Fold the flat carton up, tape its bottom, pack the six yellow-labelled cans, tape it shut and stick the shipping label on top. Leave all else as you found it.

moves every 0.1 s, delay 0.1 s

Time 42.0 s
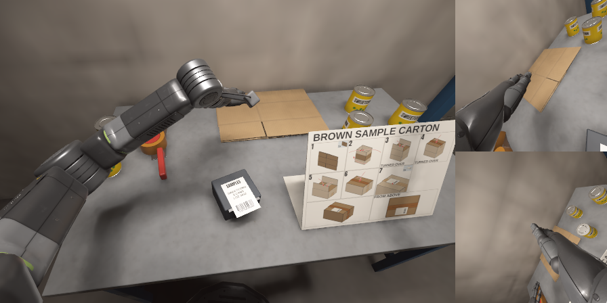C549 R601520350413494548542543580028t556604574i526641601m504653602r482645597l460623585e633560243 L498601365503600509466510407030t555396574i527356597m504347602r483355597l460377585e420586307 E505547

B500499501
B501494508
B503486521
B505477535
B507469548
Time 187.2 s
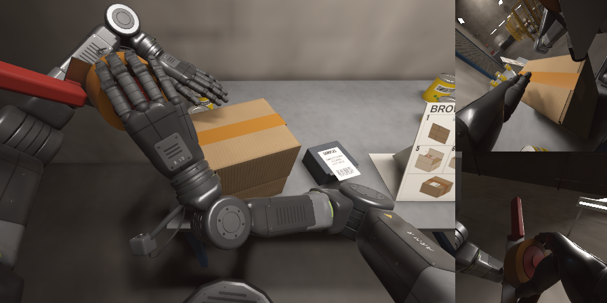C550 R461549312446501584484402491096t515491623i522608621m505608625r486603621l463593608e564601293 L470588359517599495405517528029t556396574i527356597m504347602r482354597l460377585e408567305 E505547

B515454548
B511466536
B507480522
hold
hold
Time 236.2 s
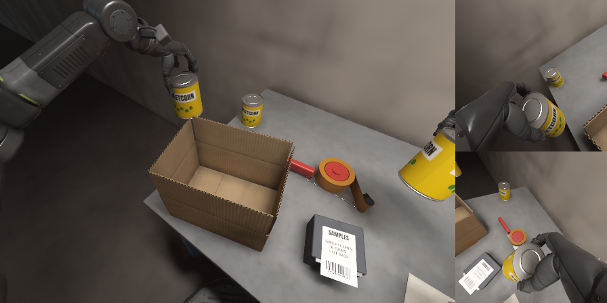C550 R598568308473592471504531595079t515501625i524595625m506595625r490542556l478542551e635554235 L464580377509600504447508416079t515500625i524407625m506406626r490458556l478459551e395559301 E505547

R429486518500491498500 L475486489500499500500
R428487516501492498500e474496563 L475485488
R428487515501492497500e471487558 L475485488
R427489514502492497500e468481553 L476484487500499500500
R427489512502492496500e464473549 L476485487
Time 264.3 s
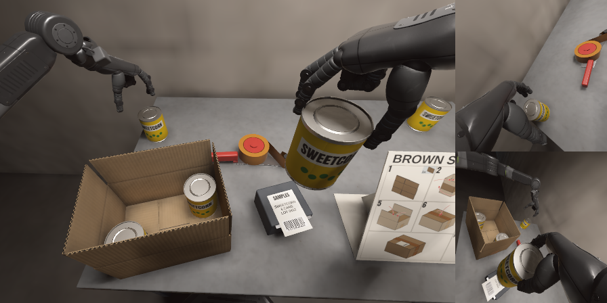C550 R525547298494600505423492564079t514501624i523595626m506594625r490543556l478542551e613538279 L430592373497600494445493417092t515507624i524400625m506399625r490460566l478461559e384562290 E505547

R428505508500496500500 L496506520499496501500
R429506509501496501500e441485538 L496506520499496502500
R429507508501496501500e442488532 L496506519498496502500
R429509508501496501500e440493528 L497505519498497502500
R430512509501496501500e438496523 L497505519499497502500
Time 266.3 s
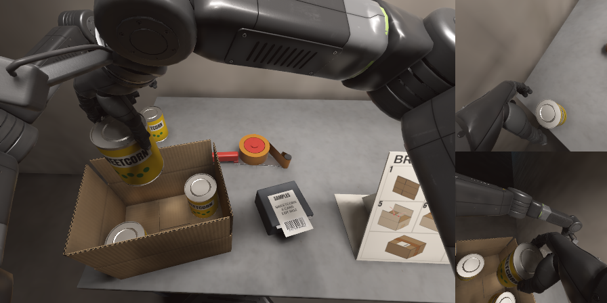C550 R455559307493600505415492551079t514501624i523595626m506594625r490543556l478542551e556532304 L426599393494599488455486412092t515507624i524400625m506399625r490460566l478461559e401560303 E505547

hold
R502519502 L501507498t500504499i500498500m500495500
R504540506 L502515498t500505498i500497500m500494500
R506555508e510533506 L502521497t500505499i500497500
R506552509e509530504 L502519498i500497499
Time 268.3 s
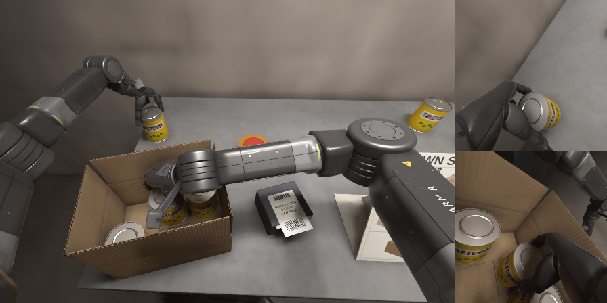C550 R457623311493600505415491551079t514501624i523595626m506594625r490543556l478542551e561571304 L426624392494599488455486412096t515512623i524397625m506394625r490460566l478461559e402572302 E505547

Li500495498
Li500495498
Li500495498
hold
L502498499i500497499
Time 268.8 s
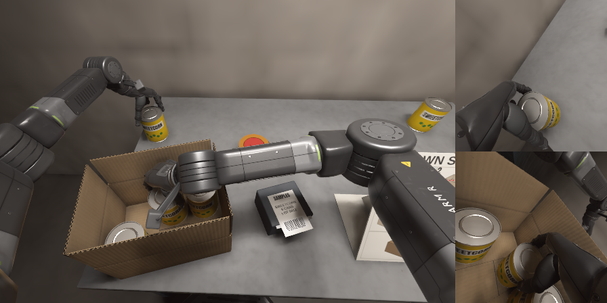C550 R457623311493600505415491551079t514501624i523595626m506594625r490543556l478542551e561571304 L426624392494599488455486412096t515512623i523395624m506394625r490460566l478461559e402572302 E505547

Li500499500
hold
hold
R501499500
R501500500
hold
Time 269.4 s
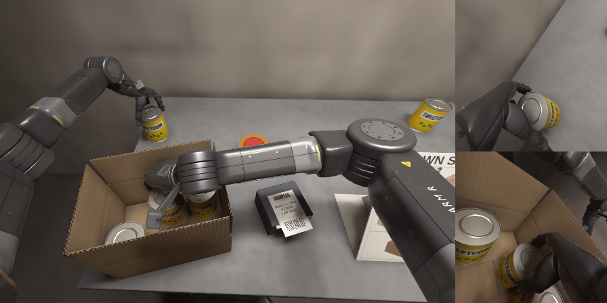C550 R457623311493600505415491551079t514501624i523595626m506594625r490543556l478542551e561571304 L426624392494599488455486412096t515513623i523394624m506394625r490460566l478461559e402572302 E505547

L501498499
hold
hold
R501497499500500500500
hold
hold
hold
R501497499500500500500
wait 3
Rt502528499m500488500 Lt500497501i500503501m500501500
R501499499t501514500i499494501m500494500 Lt500489501i500509501m500506500
Rt500499500i500501500m500499500 Lt500484501i500514501m500512500
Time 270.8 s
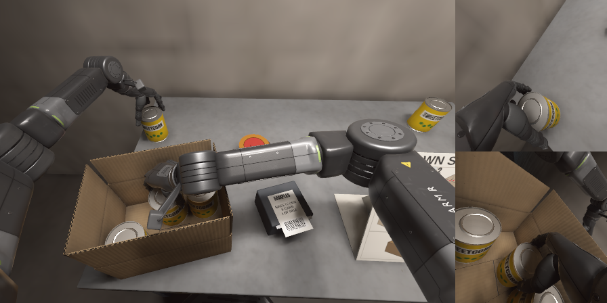C550 R458623311493600505414491551079t515501625i523595626m506594626r490543556l478542551e561571304 L426624392494599488455486412096t515511623i523395625m506394625r490460566l478461559e402572302 E505547

Rm500501500 Li500513500m500512500
Rt500499500i500501500m500502500 Lt500495500i500499500m500511500
Rt500499500i500502500m500503500 Lt500493501i500504501m500502500
Rt500497500i500503500m500504499 Lt501481501i499510502m500506501r500500498l501500498
Rt500494500i500505500m500506499r500499502l500499501 Lt501469499i499516501m500512500r500500497
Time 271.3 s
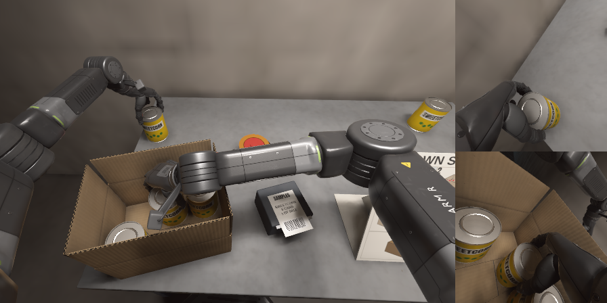C550 R458623311493600505414491551085t514498624i524599625m506597626r490543556l478542551e561571304 L426624392494599488455486412081t515500624i524404626m506403625r490460565l479461559e402572302 E505547

Rm500507499r500498506l501498505 Lt501468498i499517501m500514499l501500497
Ri500501500r500499505l500499504 Lt501468498i499519501m500516499r500500497
Rt501500500i500497500m499506499r500499503l500499503 Lr500500497l500500498
Rm499506499r501498504l501498503 Ll500500498
Ri500499500m499506499 Lt502468497r500500497l500500498
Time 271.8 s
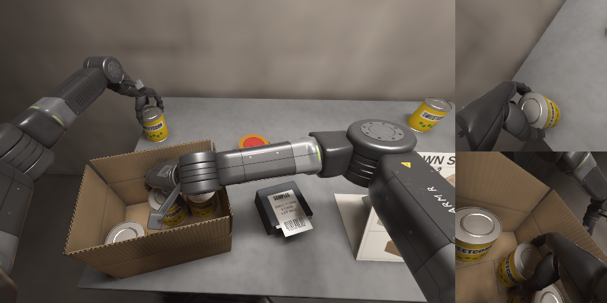C550 R458623311493600505414491551092t515493624i524600625m507599625r490540562l478539556e561571304 L426624392494599488455487412079t515498625i524405626m506404625r490460561l479460555e402572302 E505547

R500493500m499506499r500499503l501499503 L501494499
R500485500499501500500m499507499r500500502 L501486499r500499497l500499498
R499472500 L501476499
R500462499r500501501l500501501 L501466499
R500453498m498506499 L501461498t502469498r500499499l500499498
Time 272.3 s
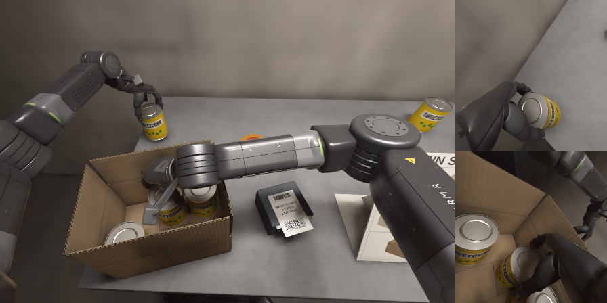C550 R457617310493600504414492551092t515493624i524600626m507601626r490539565l479538559e561568305 L426619392494599488455486412079t515498624i524404626m506403625r490459558l478459553e401571301 E505547

R499448497e497467504 L501458499
R498445496m498503499r500500501e495464503 L501456499
R498445495e496465502 L501452499t502470498i498518501m500515499r499499499
R499450495m499500500 L501447498
R500459495m500496501 L502444498
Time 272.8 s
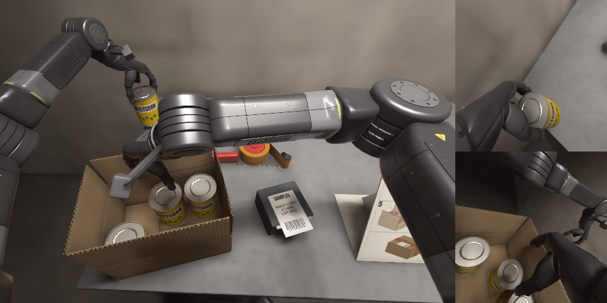C550 R456592309493600505415491551095t515493624i524600626m505606624r490540566l479539559e560553306 L426599392494599488455486412079t515498625i524404626m506403625r490458557l478459551e401563302 E505547

R501469496m501495501 L502442499
R501479497 L502442499
R501486499 L501443499e514467505
R501488499 L501442498e516462506
R501489499 L501441498
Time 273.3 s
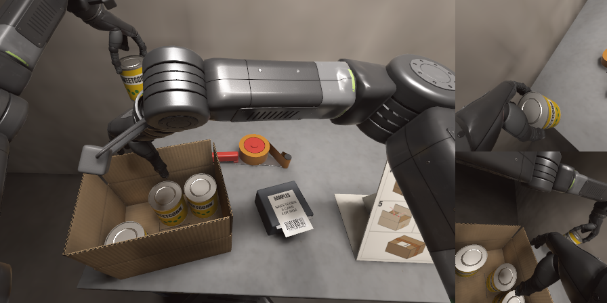C550 R456580308493600504415492551092t515493624i524600626m506601625r490540566l479539559e558545306 L426570392494599488455486412079t515498625i524404626m506403625r490458556l478458551e406546306 E505547

R501489498 L502443498
R501491499 L502455498
L502475498
hold
L500498498
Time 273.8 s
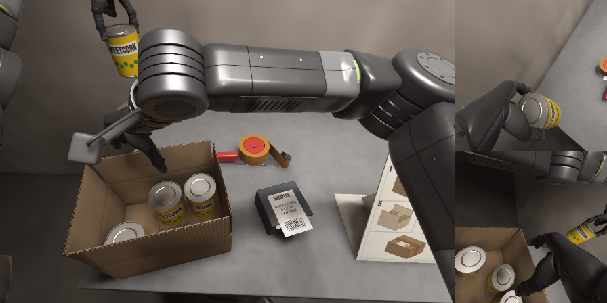C550 R456577309493600504415492551093t515493624i524600626m506601625r490540566l479539559e558543306 L426554392494599488455486412079t515498625i524404626m506403625r490458556l478458551e414534307 E505547

hold
R501499498
hold
hold
R502499498 L503497497
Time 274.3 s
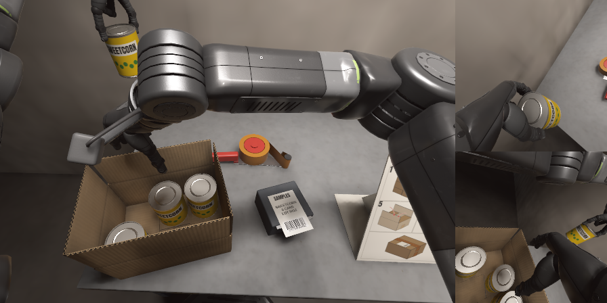C550 R456577308493600504415492551093t515493624i524600626m506601625r490540566l479539559e558543306 L426554392494599488455486412079t515498625i524404626m506403625r490458556l478458551e414534307 E505547

R502499497
hold
hold
hold
hold
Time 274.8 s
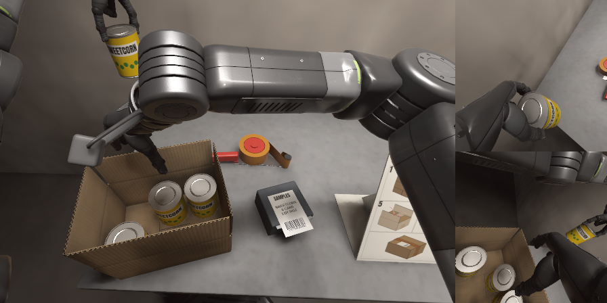C550 R456577308493600504415492551093t515493624i524600626m506601625r490540566l479539559e558543306 L426555392494599487455486412079t515498625i524404626m506403625r490458556l478458551e413535307 E505547

B499497505
B497493515
B495487527
R503498497 B494482538
B492476547
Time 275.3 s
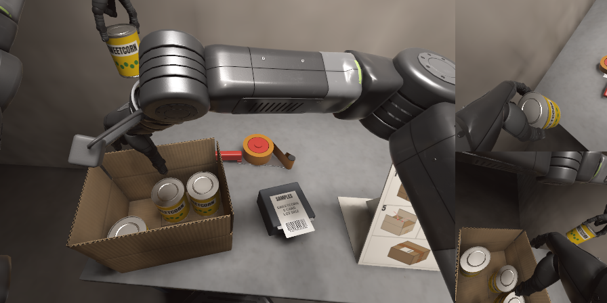C550 R457577308493600504415492551093t515493624i524600626m506601625r490540566l479539559e559543305 L427554392494599488455486412079t515498625i524404626m506403625r490458556l478458551e414535307 E505547

B491471557
B490468565
B489464573
B488462577
B488460581
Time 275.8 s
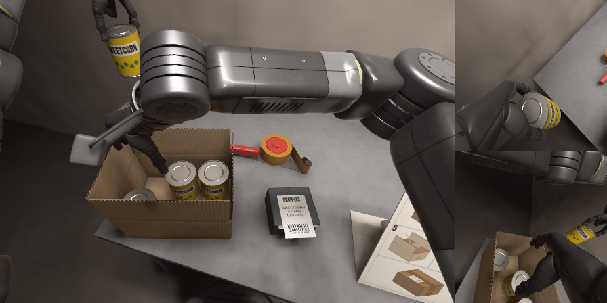C550 R457577308493600504415492551093t515493624i524600626m506601625r490540566l479539559e559543305 L427555392494599487455486412079t515498625i524404626m506403625r490458556l478458551e414535307 E505547

B488459583
B487457585
B488458583
B488459582
B489462578
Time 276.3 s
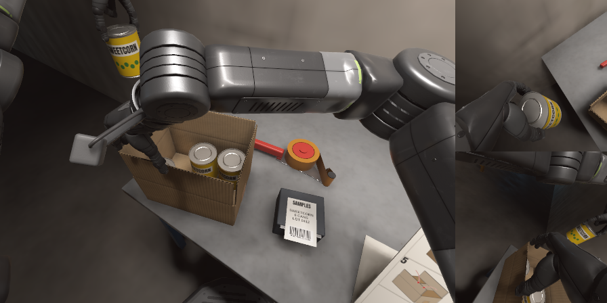C550 R456577308493600504415492551093t515493624i524600626m506601625r490540566l479539559e559543305 L427554392494599488455486412079t515498625i524404626m506403625r490458556l478458551e414535311 E505547

B489465572
B490467567
Lt501469497r500499499 B490471559
B492476548
B493481539
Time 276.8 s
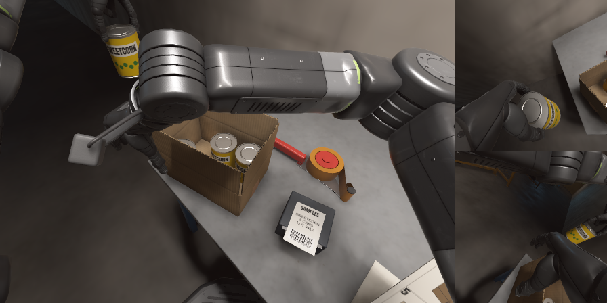C550 R456577308493600504415492551093t515493624i524600626m506601625r490540566l479539559e558543306 L426554392494599488455486412079t515498625i524404626m506403625r490457556l478458551e413535308 E505547

B495486529
Lt501471498 B497491518
Lt500473498i498517500m501514499
Lt500473499
Lt501474499i499516501
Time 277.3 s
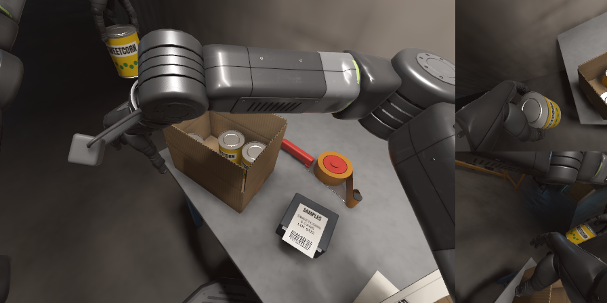C550 R456577308493600504415492551093t515493624i524600626m506601625r490540566l479539559e558543306 L426555392494599488455486412079t514498624i524404625m507403625r490457556l478458551e413535307 E505547

Lm500513500
hold
hold
Lt502471498i498517501m500514499
hold
